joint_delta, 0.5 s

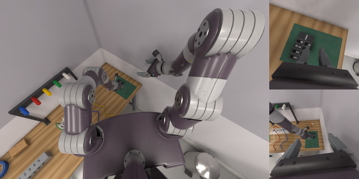R joints 17 7 16 138 105 47 13, 415 -135 404, 59 56 -59, 74 -66 11, 94. L joints -12 56 52 59 -39 -22 -166, 517 40 56, 43 -33 -84, -61 -79 -1, 33. Torso joints 870. Camera 6 -11 927, 45 -7 -89, -16 -99 0

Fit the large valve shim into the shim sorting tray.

R500501500499501500499500 L447495548491543475452500
